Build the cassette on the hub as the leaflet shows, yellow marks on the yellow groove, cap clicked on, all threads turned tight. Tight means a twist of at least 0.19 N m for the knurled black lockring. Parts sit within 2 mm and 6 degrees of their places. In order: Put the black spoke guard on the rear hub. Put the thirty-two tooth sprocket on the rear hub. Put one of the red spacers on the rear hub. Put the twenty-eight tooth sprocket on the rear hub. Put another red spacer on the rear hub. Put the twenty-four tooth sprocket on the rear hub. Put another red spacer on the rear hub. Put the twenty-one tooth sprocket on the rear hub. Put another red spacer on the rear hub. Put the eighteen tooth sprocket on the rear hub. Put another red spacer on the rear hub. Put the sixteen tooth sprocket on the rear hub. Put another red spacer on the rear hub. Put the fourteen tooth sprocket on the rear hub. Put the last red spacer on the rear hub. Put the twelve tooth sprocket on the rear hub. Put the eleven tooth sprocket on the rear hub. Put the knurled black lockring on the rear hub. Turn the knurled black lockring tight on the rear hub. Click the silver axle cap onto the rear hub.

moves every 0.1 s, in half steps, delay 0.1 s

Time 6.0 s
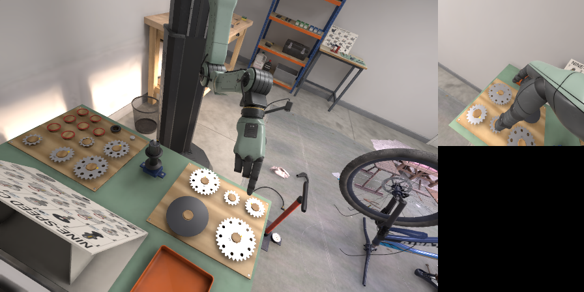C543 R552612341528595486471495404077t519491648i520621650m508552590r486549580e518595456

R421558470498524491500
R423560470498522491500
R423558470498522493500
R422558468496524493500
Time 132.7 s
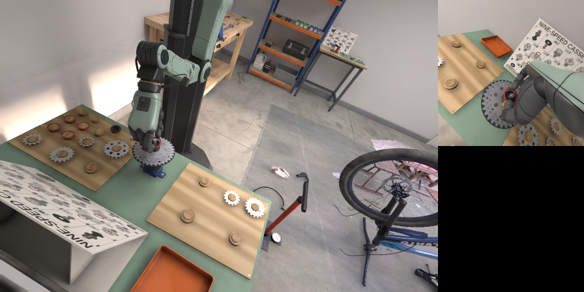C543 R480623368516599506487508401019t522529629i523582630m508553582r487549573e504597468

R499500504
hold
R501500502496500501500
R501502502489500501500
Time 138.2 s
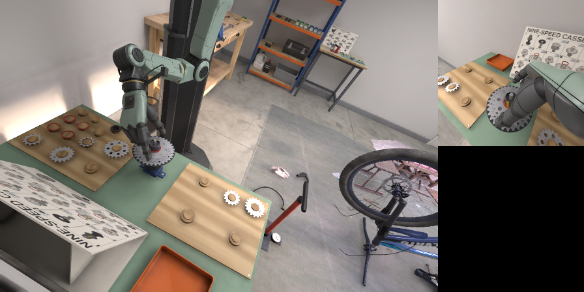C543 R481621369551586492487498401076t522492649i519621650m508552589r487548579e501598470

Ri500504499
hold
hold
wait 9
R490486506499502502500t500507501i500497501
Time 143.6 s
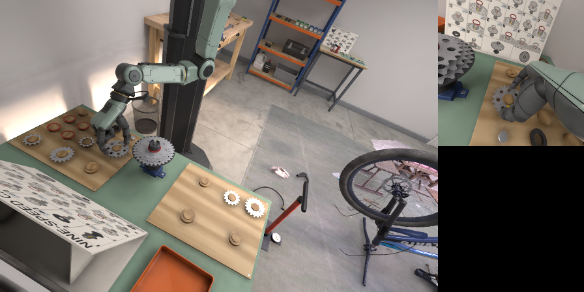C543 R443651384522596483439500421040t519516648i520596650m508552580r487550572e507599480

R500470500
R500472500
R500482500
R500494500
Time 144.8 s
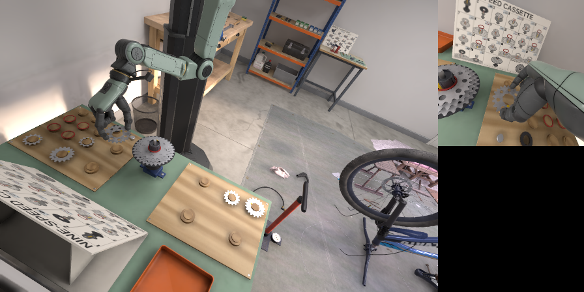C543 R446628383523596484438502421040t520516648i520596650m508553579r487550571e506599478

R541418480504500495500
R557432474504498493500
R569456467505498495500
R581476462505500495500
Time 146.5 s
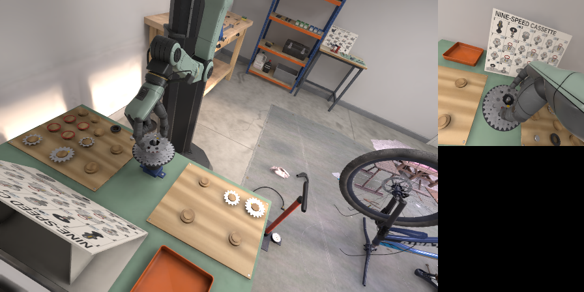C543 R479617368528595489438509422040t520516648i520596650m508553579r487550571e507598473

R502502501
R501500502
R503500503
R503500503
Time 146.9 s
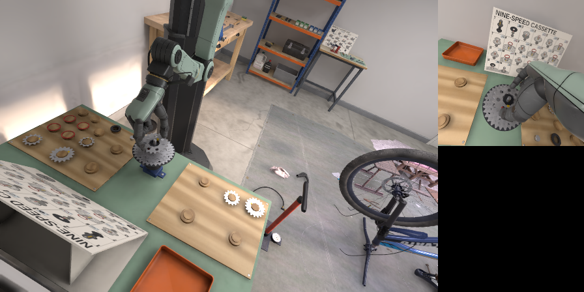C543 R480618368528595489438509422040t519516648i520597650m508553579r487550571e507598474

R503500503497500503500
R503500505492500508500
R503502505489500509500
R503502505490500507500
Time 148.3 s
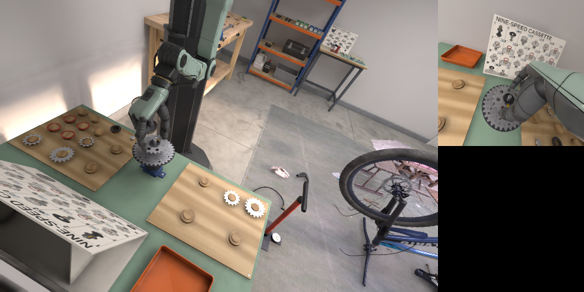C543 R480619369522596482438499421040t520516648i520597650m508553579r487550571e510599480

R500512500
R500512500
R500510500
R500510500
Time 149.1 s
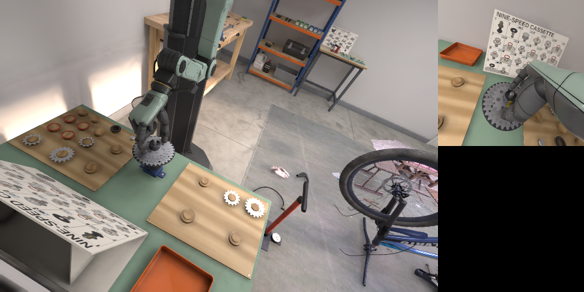C543 R480623369522596482438499421040t520516649i520596650m508553579r487550570e510599481

Rt500502501i500500501m500500501
Rt500495502i500507501m500500503r500500501
R500502500t500482501i500521500m500500507r500499505
Rt499475499i500524498m500500507r500498508
Rt500480498m500500507r500498508
Rt500488498i500508498
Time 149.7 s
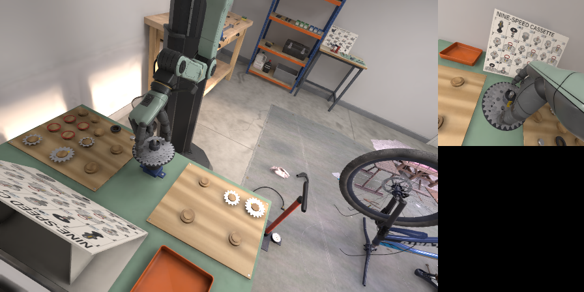C543 R480624369522596482438499421073t519494649i520620649m508553587r487548578e510599482

Rt500493498i500504499r500500502
Rt500496499m500500501
Ri500502500
Rt500499500
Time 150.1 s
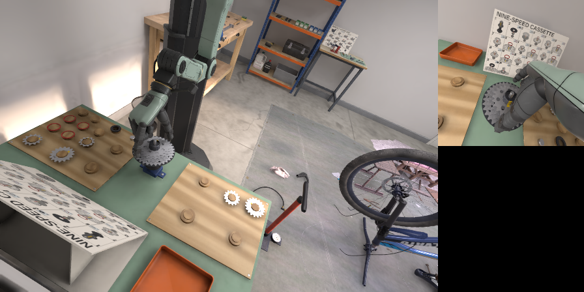C543 R480624369522596482438499421082t519487647i520624648m508553589r487548580e510599482

Ri500501500
hold
R499498502t500506501i500499500
R492486506t500510501i500495501
R478474511499500502500t500512501i500493501
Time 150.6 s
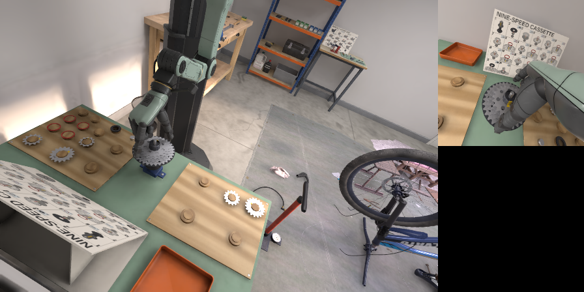C543 R480623369522596482438499421079t519490648i520624649m508553589r487548580e510599482

R452480522t500511500i500491501
R428494536501500502500t500511500i500490501
R416498541t500511500i500490500
R413500542501500502500t500510497i500489500
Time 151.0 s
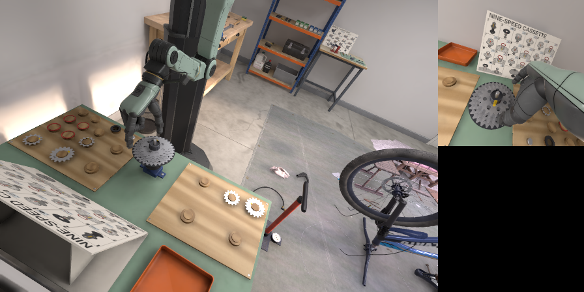C543 R470620374521596482438498421061t520503649i520614650m508553589r487548580e510599481

R413502544503500503500t501511490i500489497
R415504545t502511483i500489491
R415512543503500503500t502509483i501490486
R416522541t501504490i502491484
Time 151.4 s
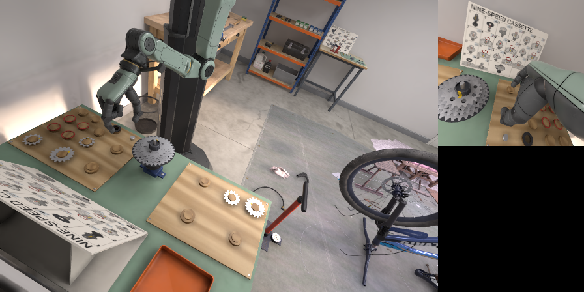C543 R451620383520596483439499421039t521518639i520598647m508553589r487548580e507599479

R418534540501500504500t500504496i501496491
R421542538501500504500t500503499i501496495
R427550538503502503500t500502499i500500501
R428552536503502503500t501507498i501493500m500500498r500500498
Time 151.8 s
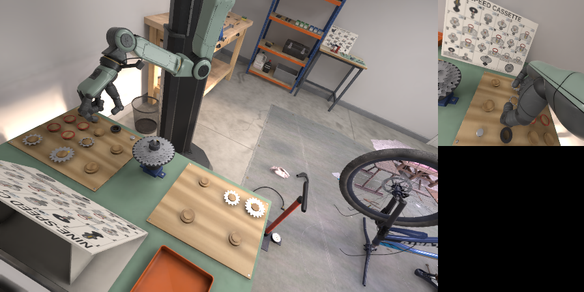C543 R430629393518597484439498421027t522525629i522589631m508553589r487548580e501598477

R428554536503500505500t500499500i500499499m500499500r500501500
R428554536t500501500i500498497r500501500
R430554535t500498501i500501499m500500501r500500501
R437552532501502504500t500499500
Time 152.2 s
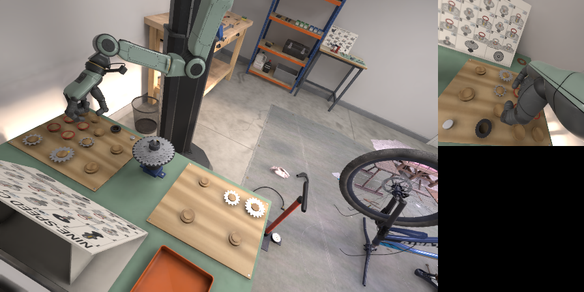C543 R416639400517597485439498421024t522526628i522587631m508552589r487549579e496598476

R456546523
R476540512501500502500
R493524504
R499508502
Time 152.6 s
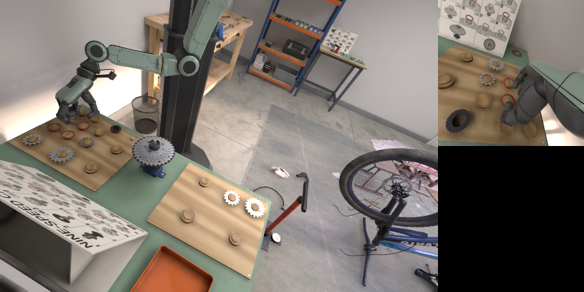C543 R405650405516598485439498421025t522526628i522587631m508553589r487549580e490596475

R500500500
hold
R500500500
R500512500502500501500
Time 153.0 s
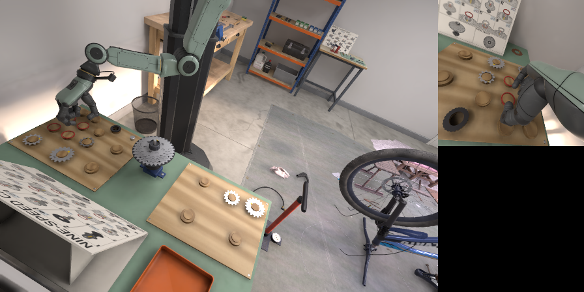C543 R405651406515598485439498421025t522526628i522587631m508553589r487549580e490596475

R502524501
R502526501
R502520501500502500500
R500510500
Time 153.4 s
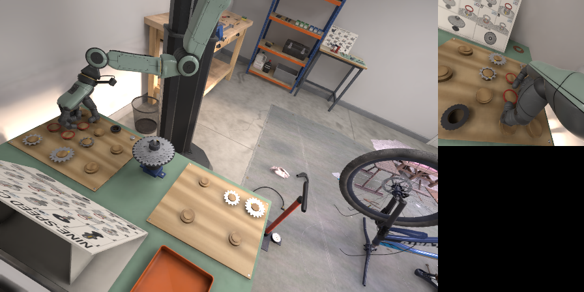C543 R405656406515598486438498421025t522526628i522587631m508553589r487549580e490596475

hold
R500500500
hold
Rt500501500i500498499
Rt500505500i500495500
hold
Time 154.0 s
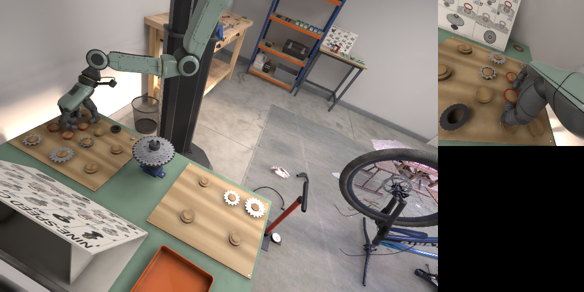C543 R405656406515598486438498421024t522526628i522586630m508553589r487549580e490596475

Rt500504500i500495500
Rt500499500i500499500
Rt500500499i500497499m500500499r500500499
Rm500500496r500500496
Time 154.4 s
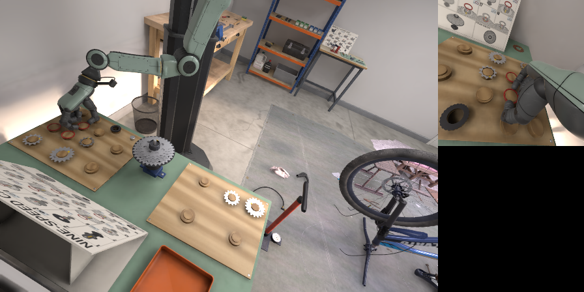C543 R405656406515598486438498421020t522528629i523582631m508553589r487549580e490596475

Rt501502499
Rt501503500m500500496r500500496
Ri500497499m500500496r500500497
Rt500502499r500501497
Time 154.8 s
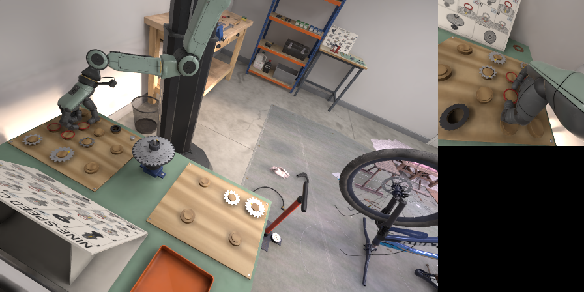C543 R405656406515598486438498421020t523529629i523582631m508553585r487549575e490596475

Rm500500497
hold
hold
R500492500
R500480500
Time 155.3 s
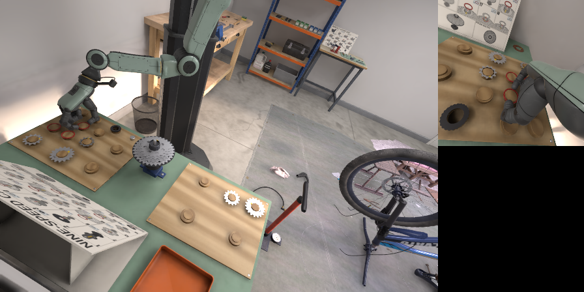C543 R405656406515598486438498421020t523529629i523582631m508553581r487550573e490596475

R500474500
R500472500
R500482500
hold
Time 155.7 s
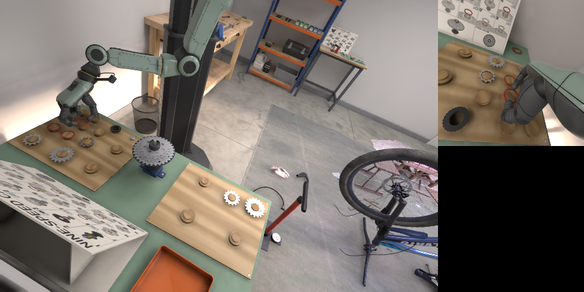C543 R405651406515598486438498421020t523529629i523582631m508553581r487550573e490596475

hold
R515482492
R533464484502500501500
R558458472502500499500
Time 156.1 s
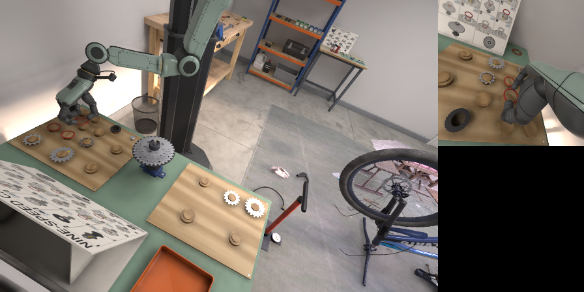C543 R406649405515598486438498421020t523529629i523582631m508553581r487550573e491597475

R577458461503500497500
R587460456503498497500
R588460454502498499500
R585460455503500497500
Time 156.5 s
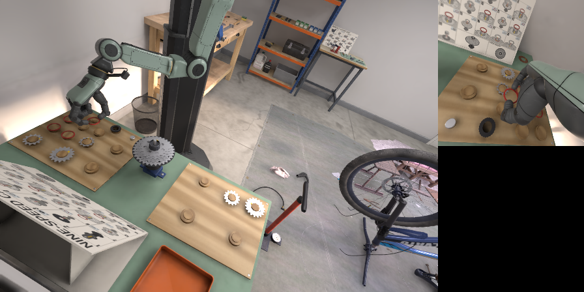C543 R425639396516598489438501421020t523529629i523582631m508553581r487550573e501598477

R587460456
R587458456501498496500
R587460456503498497500
R585460455
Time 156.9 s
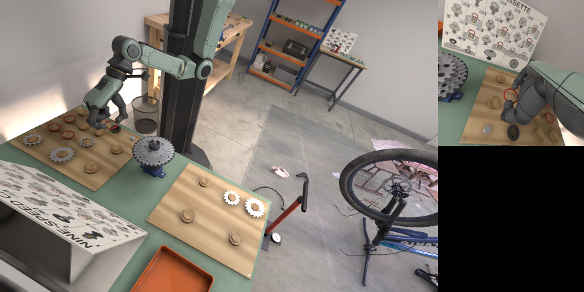C543 R444629387517598491438503421020t523529629i523582631m508553581r487550573e506599478

R585460455503500497500
R587458456
R586458453501498496500
R585460455504498495500t499501499i501496499r500500499
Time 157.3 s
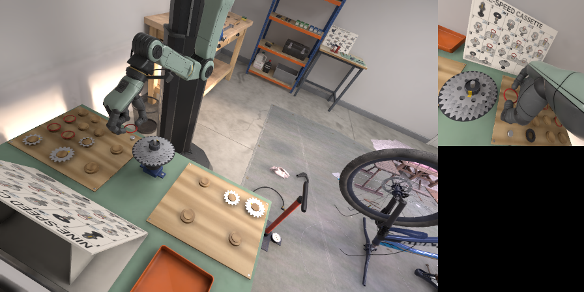C543 R463620377518598493438506422020t523529629i523582631m508553581r487550573e507599475

R580466458
R561490467
R539518480501498498500
R519532493
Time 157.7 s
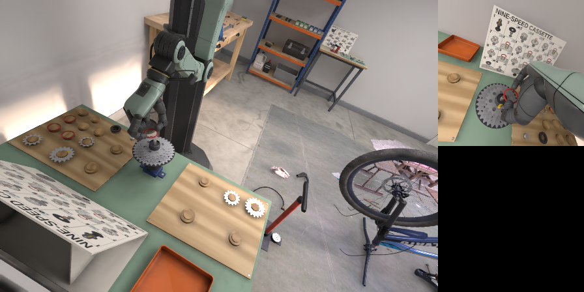C543 R479616369519598495439508421020t522529629i523582631m508553581r487550572e507598471

R502530499
R500518500
R500506500
hold
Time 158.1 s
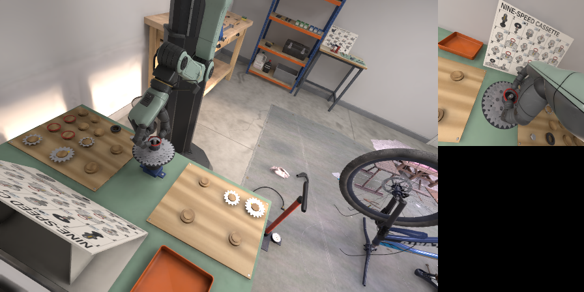C543 R480621368520598495439508421020t522529629i523582631m508553581r487550572e508598473

hold
R498504499
R498506499501502502500
R498506499
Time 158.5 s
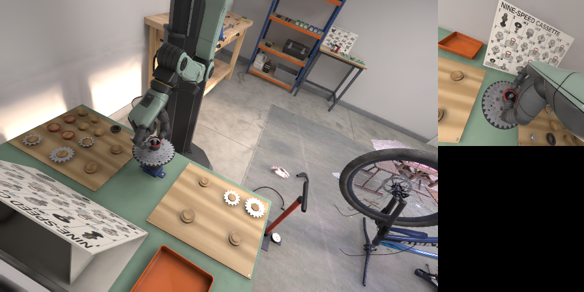C543 R480622368520598495439508421020t522529629i523582631m508553581r487550572e508598473

R500506500
R502504501
R503500503
hold
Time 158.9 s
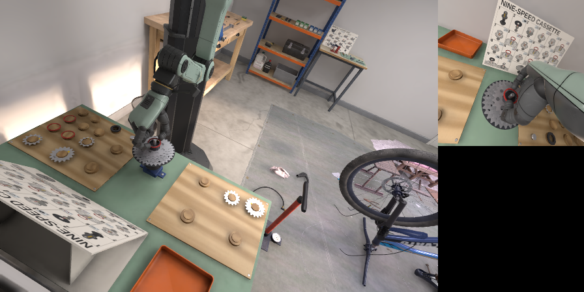C543 R480623368519598495438508422020t522529629i523582631m508553581r487550572e508598473

R503500503
R501502502495500503500
R501502502492500508500
R503502503489500509500
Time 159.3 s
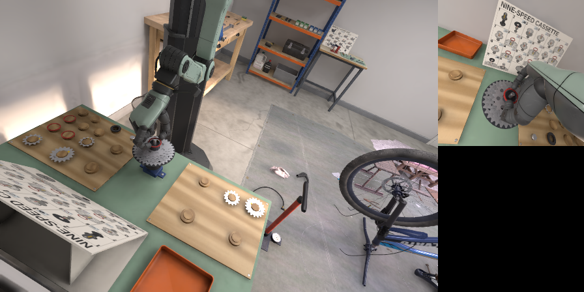C543 R480623369516598492438504421020t522529629i523582631m508553581r487550572e509599476

R501502502490500507500
R500504500
R500504500498500501500
R500504500
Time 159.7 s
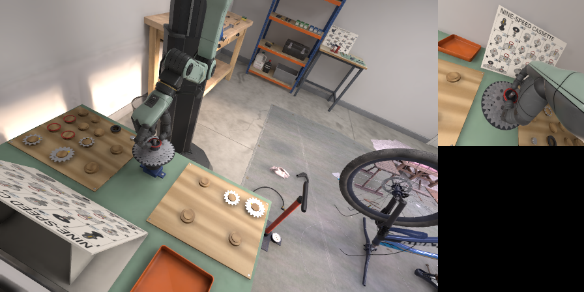C543 R480624369513598487438498421020t522529629i523582631m508553581r487550572e510599480

hold
hold
hold
R500502500
R500504500
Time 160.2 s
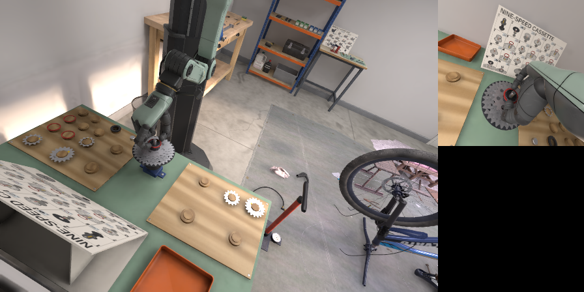C543 R480624369513598487438498421020t522529629i523582631m508553581r487550572e510599480

R500508500
R500508500
R500508500
R500510500
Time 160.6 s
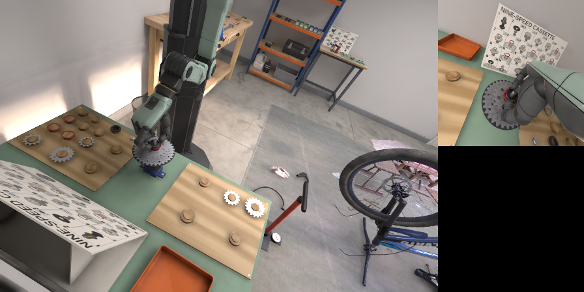C543 R480625369513598487438497421020t522529629i523582631m508553581r487550572e510599481

R500510500
R500508500
R500506500
hold
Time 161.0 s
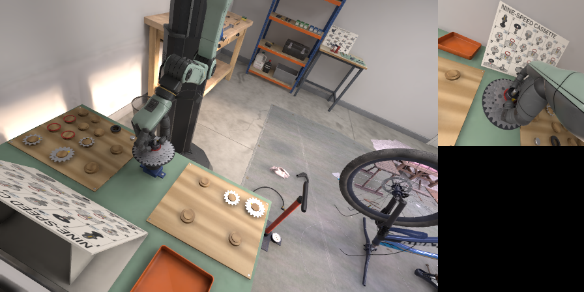C543 R480628369513598487438498421020t522529629i523582631m508553581r487550572e510599481

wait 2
Ri500498499
Rt500501500i500499500
Rt500499500i500501500
hold
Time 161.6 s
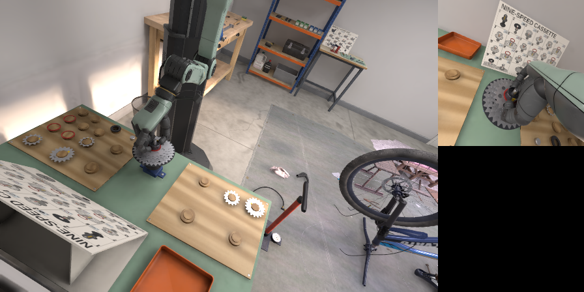C543 R480628369513598487438497421020t522529629i523582631m508553581r487550572e510599481

Rt500498500i500502500
Rt500498500i500503500m500500501r500500501
Rt500495500i499506500m500500504r500499504
Rt500496500i499505499m500500506r500499506
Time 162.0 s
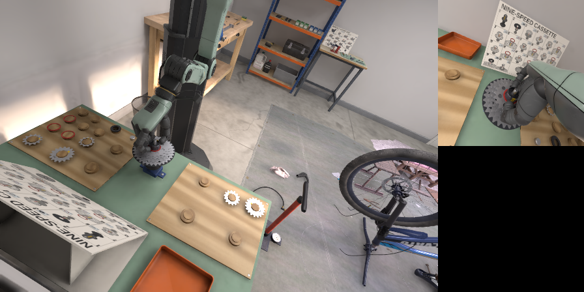C543 R480628369513598487438498421024t522526629i523586631m508553582r487549573e510599481

Rt500498500i499503499m500500506r500499505
Rm500500504r500500504
R500492500
R500476500m500500502
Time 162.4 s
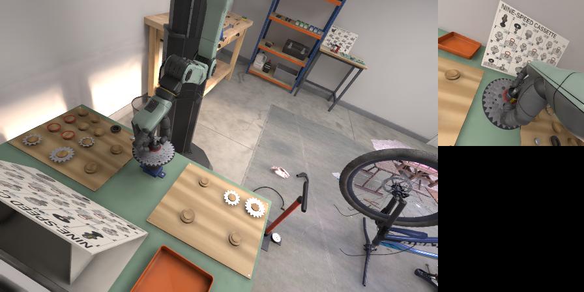C543 R480627369513598487438498421028t522524629i522589630m508552588r487548579e510599481

R500468500
R500468500
R500476500
R500488500
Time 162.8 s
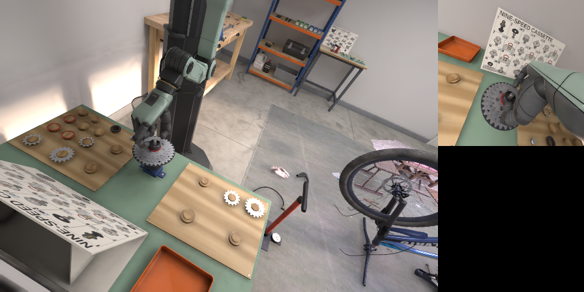C543 R480621369512598487438497421028t522524629i522589630m508552590r487549579e510599479

hold
hold
Rt500499501i499501502
Rt500494509i498508511
Rt500482518i497522518
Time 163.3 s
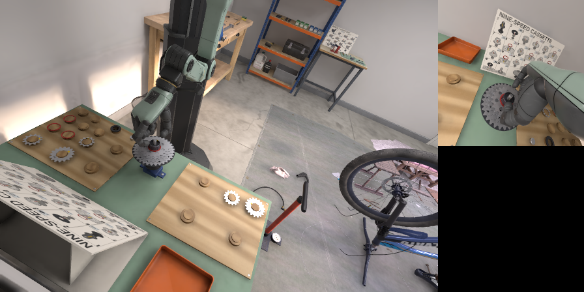C543 R480620369513598487438497421031t522522631i521592634m508552590r487549579e510599479

Rt499470517i499529515
Rt500472510i500522507
Rt499482502
Rt498494499i500506499
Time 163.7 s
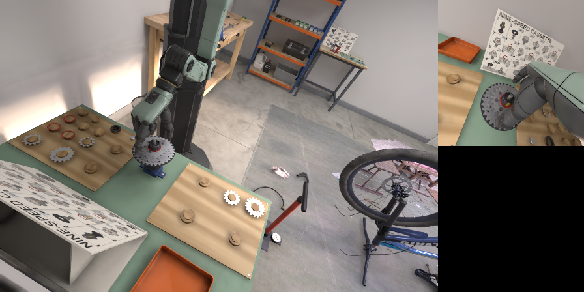C543 R480620369513598487438498421076t521492649i519621649m508552590r487549579e510599479

Rt498497499
hold
hold
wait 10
R511488497500496500500t500506501i500493502
